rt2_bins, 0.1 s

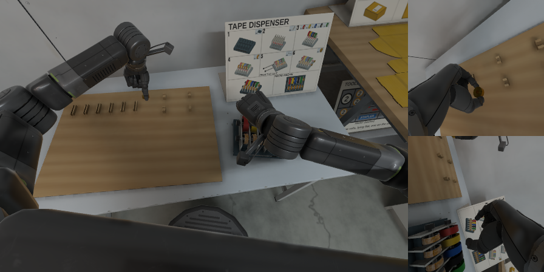R 439 -91 164, 52 -23 -82, 67 71 22, 31, tips 15 15 124, 15 79 125, 6 44 74, -10 40 66, -21 39 59. L 518 289 115, -40 -4 -92, -78 -52 36, 11, tips 16 -29 124, 16 -65 125, 7 -45 63, -10 -42 56, -22 -41 52. Base. Head 7 58. Camera 78 9 622, 50 7 -87, 12 -99 0

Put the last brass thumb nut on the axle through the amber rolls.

0 129 153 129 110 121 145 173 128 128 128 128 128 128 128 128 128 128 128 128 128 128 128 127 103 130 125 135 118 255 128 128 128 128 128 128 128 128 128 128 128 128 128 128 128 128 128 128 128 128
